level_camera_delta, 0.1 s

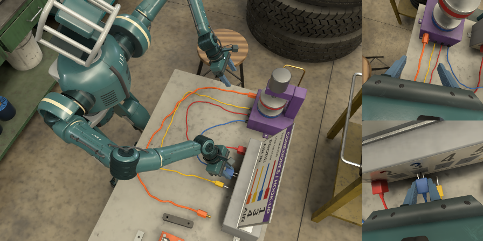R 137 1199 450, 50 85 -19, -37 1 -93, 26. L 167 1111 861, 50 84 -18, -34 0 -94, 80. Base. Camera 1260, -4 86 50, 100 4 0

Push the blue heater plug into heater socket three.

R509500496500500500474 B500500500
